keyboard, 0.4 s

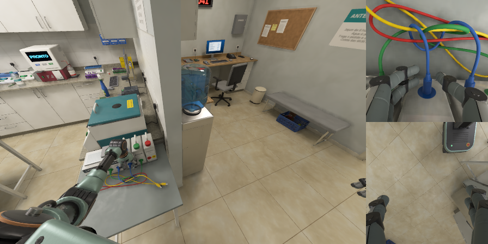R 559 353 118, 0 100 0, -97 0 26, 126, tips 0 -75 146, 12 74 147, -12 74 147. L -365 780 443, 0 100 0, -93 0 -36, 27, tips 0 23 146, 12 -21 147, -12 -20 147. Base. Head 15 40. Camera 1655, 0 64 77, 100 0 0

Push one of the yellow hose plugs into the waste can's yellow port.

L> d10 r33 s13 q6 thumb 0 -2 -1
